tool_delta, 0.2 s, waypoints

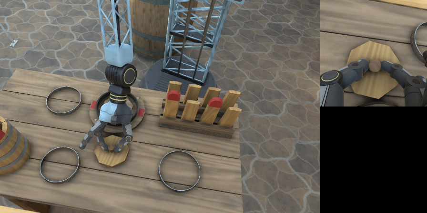R -122 831 405, -11 78 -61, -99 -7 9, 20, tips 0 -21 176, 30 103 172, 0 23 178, -30 103 173. Base. Camera 1630, 6 81 58, 100 -7 0

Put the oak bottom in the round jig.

R511503476500500500484t500504498i500500500m500494499r500500500 B499500500
